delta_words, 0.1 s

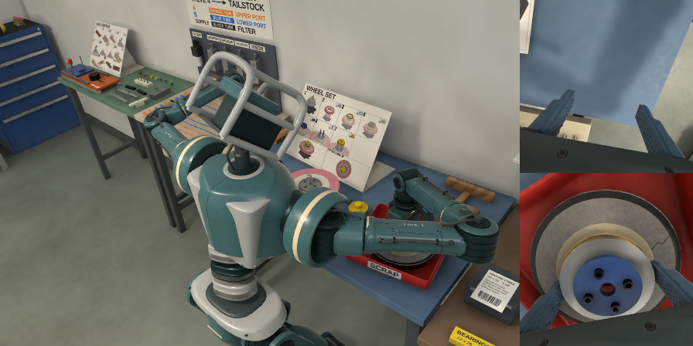R 313 956 957, -1 100 0, -76 0 -65, 108. L -166 795 1408, 1 100 -1, -70 0 -72, 79. Base. Camera 1007, -7 57 82, 99 13 0

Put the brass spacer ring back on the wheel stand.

R left 1 up 32 away 1 tipaway 0 close 10 L left 1 tipaway 0 B500500500
